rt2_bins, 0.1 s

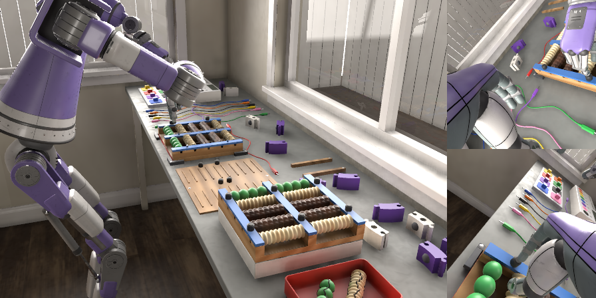R 357 162 75, 0 1 -100, 0 100 1, 16, tips 15 26 124, 15 70 126, 7 44 74, -10 40 66. L 350 358 195, 0 0 -100, -86 51 0, 61, tips 15 -9 124, 21 -85 125, 4 -85 125, -12 -85 122. Base. Camera 41 -1385 611, 29 87 -39, 95 -32 -1

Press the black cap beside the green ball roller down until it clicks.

0 128 128 128 128 128 128 212 128 128 128 128 128 128 128 128 128 128 128 128 128 128 128 128 128 128 93 128 128 128 128 128 128 128 128 128 128 128 128 128 128 128
